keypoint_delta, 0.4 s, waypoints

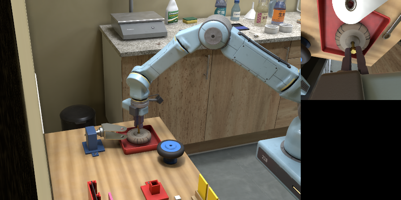R -30 721 1227, 0 100 0, -75 0 67, 12. Base. Camera 795, 1 45 89, 100 -2 0

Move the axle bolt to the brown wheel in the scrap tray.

R500507500491499507508499493
